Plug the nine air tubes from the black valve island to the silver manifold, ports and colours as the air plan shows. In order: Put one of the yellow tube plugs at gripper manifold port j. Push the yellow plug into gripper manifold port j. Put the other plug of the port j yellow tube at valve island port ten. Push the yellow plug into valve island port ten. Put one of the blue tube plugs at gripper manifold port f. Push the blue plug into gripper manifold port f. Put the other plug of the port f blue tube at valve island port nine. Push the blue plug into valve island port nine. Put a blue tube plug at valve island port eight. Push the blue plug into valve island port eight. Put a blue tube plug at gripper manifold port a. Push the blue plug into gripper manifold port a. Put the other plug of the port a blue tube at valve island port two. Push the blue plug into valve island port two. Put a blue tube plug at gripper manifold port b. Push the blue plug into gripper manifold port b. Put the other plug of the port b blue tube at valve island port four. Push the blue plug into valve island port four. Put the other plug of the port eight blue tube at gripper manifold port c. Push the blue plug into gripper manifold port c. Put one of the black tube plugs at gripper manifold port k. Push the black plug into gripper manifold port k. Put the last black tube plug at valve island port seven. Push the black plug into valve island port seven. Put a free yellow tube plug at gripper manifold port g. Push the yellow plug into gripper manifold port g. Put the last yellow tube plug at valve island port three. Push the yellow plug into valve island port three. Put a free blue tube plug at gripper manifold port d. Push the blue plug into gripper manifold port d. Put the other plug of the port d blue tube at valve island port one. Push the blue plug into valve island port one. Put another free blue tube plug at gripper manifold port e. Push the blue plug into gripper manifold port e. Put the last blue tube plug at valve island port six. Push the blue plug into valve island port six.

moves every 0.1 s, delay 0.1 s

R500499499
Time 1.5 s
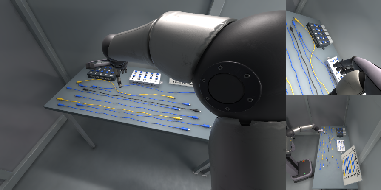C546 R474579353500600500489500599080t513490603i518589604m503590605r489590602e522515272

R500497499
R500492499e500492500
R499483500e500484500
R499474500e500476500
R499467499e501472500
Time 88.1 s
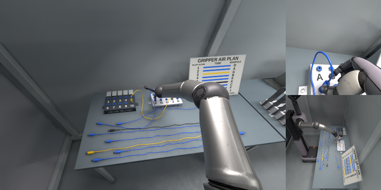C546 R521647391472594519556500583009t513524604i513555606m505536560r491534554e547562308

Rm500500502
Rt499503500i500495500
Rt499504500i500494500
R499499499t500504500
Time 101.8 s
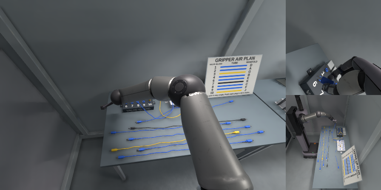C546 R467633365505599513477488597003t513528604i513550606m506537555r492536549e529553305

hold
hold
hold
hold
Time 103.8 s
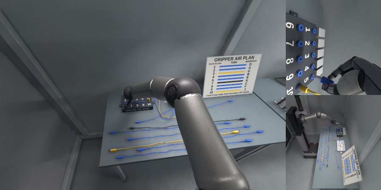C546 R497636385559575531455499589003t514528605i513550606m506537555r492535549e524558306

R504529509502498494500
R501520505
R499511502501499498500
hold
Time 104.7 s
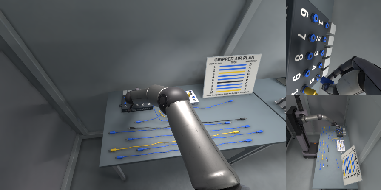C546 R498644387562571533453500588003t514528604i513550605m506537555r492535549e521566307

R497519497503500491500
R497515498502500494500
R499509498
R499506499
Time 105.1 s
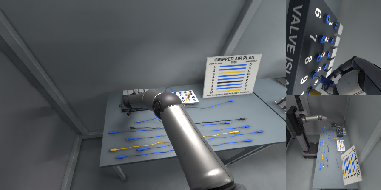C546 R498649387568565535453502588003t514528604i513550605m506537555r492535549e518571307

R500504499
R499504499
hold
hold
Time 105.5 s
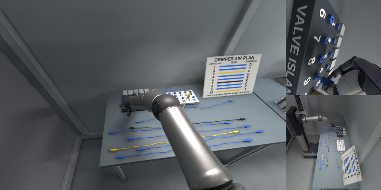C546 R498650387568564535453502588003t514528604i513550605m506537555r492535549e517573307

R500501499
hold
Rt501506499
Rt501508498i501493497r500501499
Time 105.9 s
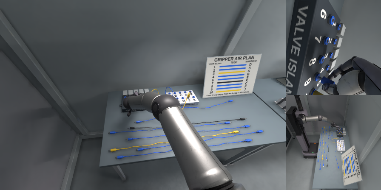C546 R498651387568564535453502588003t513528604i513550605m506537555r492535549e517574307

Rt501511497i501490496m500500499
Rt502516494i503484493
R500501499t503521492i504480492r500500499
R500503499t503522491i504480491m500500499
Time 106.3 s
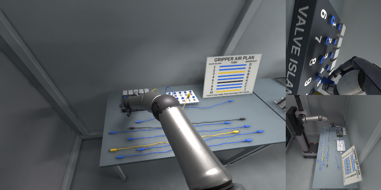C546 R498651387568564535453502588002t513529604i514549605m506537554r492536549e517574307

R500505499r500500499
R499506499m500501499
R499507499
hold
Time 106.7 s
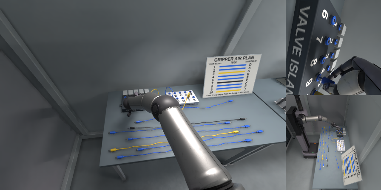C546 R498652387568564535453502588002t513529604i513549605m506538553r492536548e517574307

hold
hold
R500502500t503516494i503484493
R501500500499500501500t501505498i501494498
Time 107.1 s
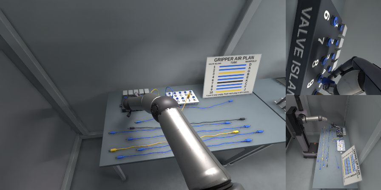C546 R498652387568564535453502588002t513529604i513549605m506538553r492536547e517575307

R501498500496500507500t500499500i500501500
R503495500493500513500t500498500i500502500
R504492501491500519500t500497500i499503500
R504490501490500521500i500502500
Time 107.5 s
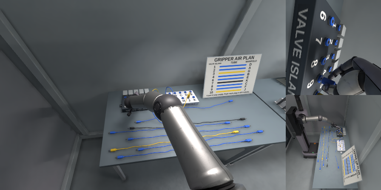C546 R498652387563570532453502588005t512527604i513552605m506538553r492536547e519574307

R503489501489500523500
R503489501489500523500t500499500m500500502r500499502
R503489501489500523500t500499500i500501500m500499505r500499504
R503490501489500523500m500499504r500498505
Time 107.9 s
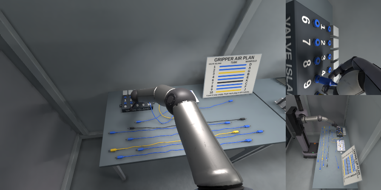C546 R498650387545586523453501588008t512525604i513553605m506538554r492535548e528568309

R503490501489500523500m500499506r500499505
R503490502490500523500r500499504
R503492501492500517500m499500504r500500503
hold
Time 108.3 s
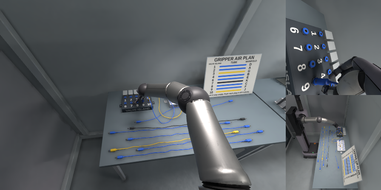C546 R499647388521597511453500588008t512525604i513554605m506537561r492533555e539568309

hold
Rm500500501
hold
hold
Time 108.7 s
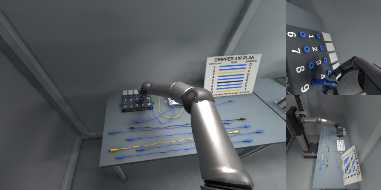C546 R499647387518598509453500588008t512525604i513554605m505537562r492534555e541569309

R499499500t500503500i500497500
Rt500504500i500496500
Ri500496500
R498500499t500504500i500496500
R498501499i500497500
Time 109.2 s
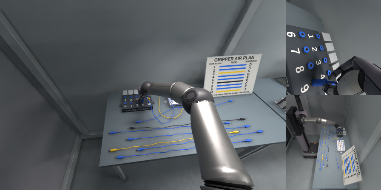C546 R499647388517598509453500588003t512528604i513550605m505537562r492534555e541569309

R499503498i500497499
R499509499t501506498i501493497m500500498r500500498
R500514499t501506498i501493498m500500497
R500517499r500500497
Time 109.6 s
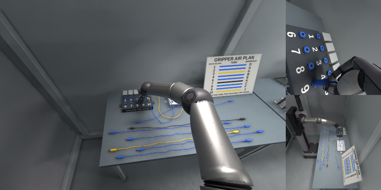C546 R498648388517598509453500588000t512530604i514547605m505537562r492534555e541569310

R500518498m500500497
R501517499r500500498
Rm500500498r500501498
R501509499
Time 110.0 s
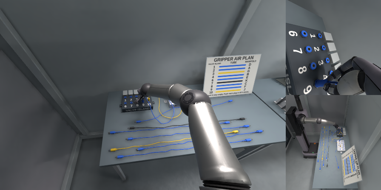C546 R498649389517598510453499588000t511529604i514546605m505537558r492534552e540571311

R501506499
R501505499
hold
hold
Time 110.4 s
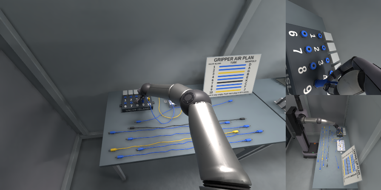C546 R498649388517598510453499588000t511529604i514546605m505537557r492535551e540571310

hold
R500503499
R500499499t501503499i500499499m500500501r500500501
R499490498t501498500i499505500m500500502r500499503
R497478497500501500500t501494501i499509501m500501503r500499504
R494461496499502504500t501493501i499509501m500500502r500499504
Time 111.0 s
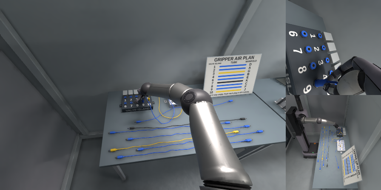C546 R498648388518598509453500588001t512529604i513548605m505537559r492534552e540570310

R492449493498504508500m500500502
R495449485496506514500t500498500i500502500
R500455477495508518500m500500501
R507469468495509521500m500500501
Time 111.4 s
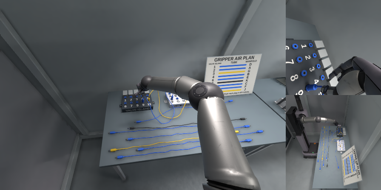C546 R496633384507600506458498591010t513523604i513555605m505537561r492533556e547560307

R512481461494510522500
R515492457494510523500m500499501
R516499456494510523500
R515506459494510523500
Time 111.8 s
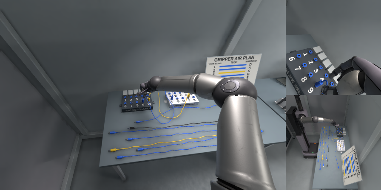C546 R499629374487599501467494594010t513523604i513555605m505537562r492533556e557554304

R514512461493510523500
R513519465493509523500
R512524469493509523500
R512529473493509523500
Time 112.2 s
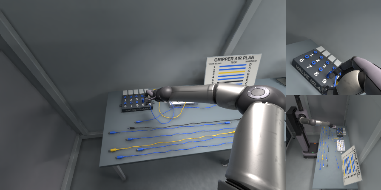C546 R504633362461592497480494598010t513523604i513555605m505536563r492533556e575559297

R511532476494510523500
R509535479494510523500
R506537481495510521500
R501539486496508517500
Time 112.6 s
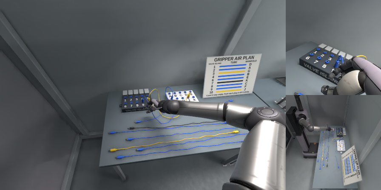C546 R505642356442581496489497599010t513523604i513555605m505536563r492533556e584571293

R496540489497506513500
R492536493498504509500
R490530496498503506500
R492520498
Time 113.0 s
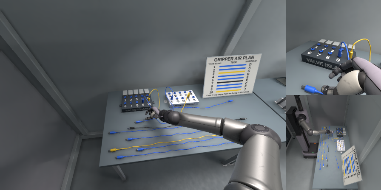C546 R504653353431572498496500600010t513523604i513555605m505536563r492533556e587588288

hold
hold
hold
hold
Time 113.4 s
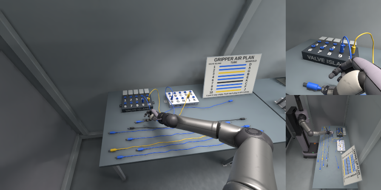C546 R503657353429571498497500600010t513523604i513555605m505536563r492533556e586593288

hold
R490502500500498500500
R481505500501496500500
R474508500501494500500
R471510500501493500500
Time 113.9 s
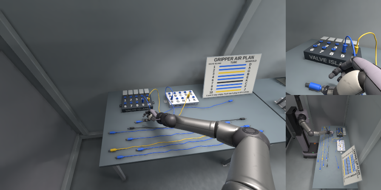C546 R499658353429571496494500600010t513523604i513555605m505536563r492533556e583594290

R476513499500493500500
R483516499500493500500
R490518499500493500500
R493517499500493500500
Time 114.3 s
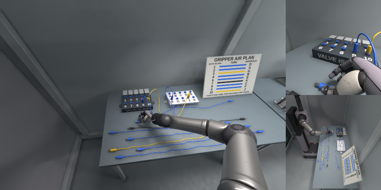C546 R493662352430571491487500599010t513523604i513555605m505536563r492533556e579596293

R495513499500494500500
R497510499
R498506499
hold
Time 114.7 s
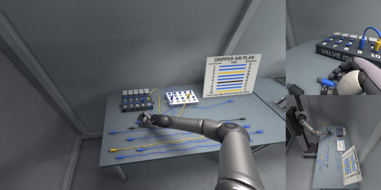C546 R492667352430571487482500598010t513523604i513555605m505536563r492533556e576597295

hold
hold
Rt499503500i500496500
R499500499t499504500i500495500
Ri500495500
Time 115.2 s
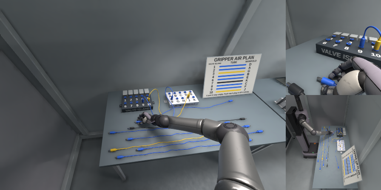C546 R492667352430570487481500598008t514524604i513554606m505536562r492533556e575597295

Rt499505500i500494500
Ri500494500
Rt499502499i500497499
Rt500507498i501492497m500500499r500500499
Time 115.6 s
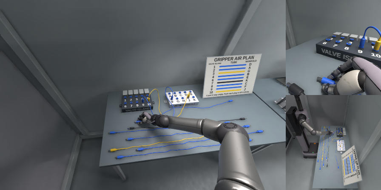C546 R492667352430571487481500598004t513527605i513550606m505536562r492533556e575597295

R500499499t501511496i502488495m500500497r500500497
R500492499501500499500t501513496i502488495
R501481500501500498500t500514495i502487495m500500497
R503466502503499493500t500510497i501491497m500500497r500500498
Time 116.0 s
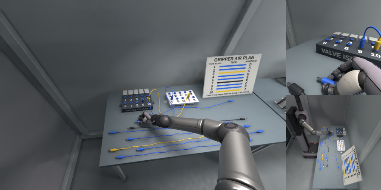C546 R492666352431571487481500598002t513527604i513549605m505536560r492534553e576597295

R506456503505498487500t500506498i501495498r500500498e505447509
R505453505506497481500m500500497r500500498e495437514
R503457507507497478500t501507498i501493498r500500498
R498463510508496476500t501509498i501491498m500500497r500501498
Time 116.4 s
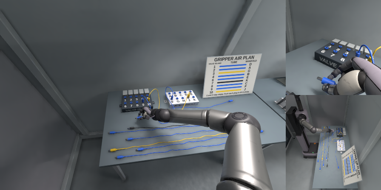C546 R494653354443581490479497598003t513527604i513550605m505537556r492534551e576579299

R495468512508496475500t501510497i501490497
R493471514509496474500t501509498i502491497m500500498r500501498
R492472515509496474500t501507498i501493497m500501498
R492473516509496474500i501494498m500501499r500501499
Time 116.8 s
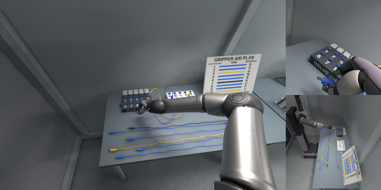C546 R493644358466594496474494596003t513527604i514549605m506537554r492535548e566562303

R491473516509496474500t501509498i501492498
R491475517509496475500t501507498i501493498
R490477517509497475500t501508498i502492498
R491481518509497475500t501506498i501493498m500500501
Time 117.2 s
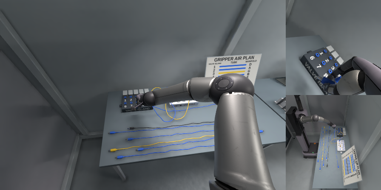C546 R492638363488599503469493595003t513528605i513550606m506538553r492535548e554551304

R491484519509496475500t500506498r500500501
R492488519509496474500m500500502
R492491519509496474500
R493493520509496475500
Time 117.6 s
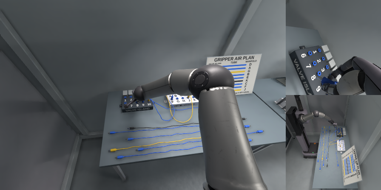C546 R490633369514598512463494593003t513527604i513550606m506538555r492535549e538545303

R493495521509496475500
R493498520509496475500i501494498
R493501519509496475500t500508498i501492497
R494504518509496475500t501509498i502491497m500500499r500500499
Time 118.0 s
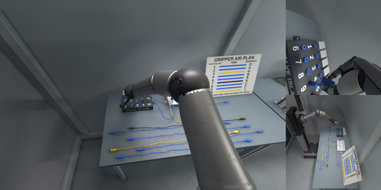C546 R489632376538590522458496591003t513527604i513549606m506538555r492535549e526546302

R495508517508497476500t501510497i502490497m500500498
R495517518507497480500t501509497i501492497
R496526519505498485500t500508498i500493498
R496530516504498490500t500506498i500494498
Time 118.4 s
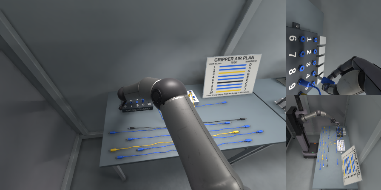C546 R489636383559575531454499589003t514528604i513549605m506538554r492535548e514558303

R497529511i501494498m500500501r500500501
R498520506502499497500t500507498i501492498
Rt500506498i501494498
hold
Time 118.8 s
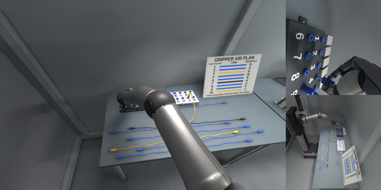C546 R488643386562571533453500588003t514527604i513549606m506538554r492535549e511566304

Rm500500501
R500500499
hold
hold
hold
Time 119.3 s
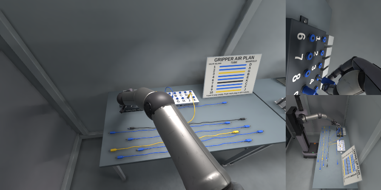C546 R488644386562571533453500588003t514527604i513550605m506538555r492535549e511568304

R498507498502500493500e499516501
R497513498504500487500e495528499
R496517497504500487500e493531499
R497514498
R498511498
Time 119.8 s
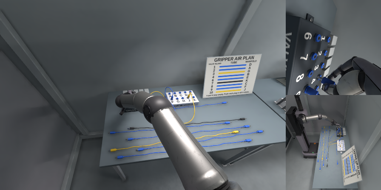C546 R488647386568564535453502588003t514527604i513550605m506538555r492535549e510574304

R500507499e503512501
R501506499
R501505499
R500505499
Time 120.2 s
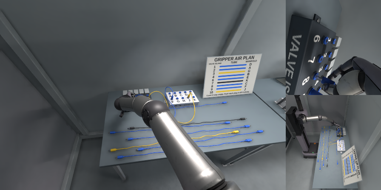C546 R487649386570561536453502588003t514527604i513550605m506538555r492535549e510578304

R499504499
hold
hold
R500501499
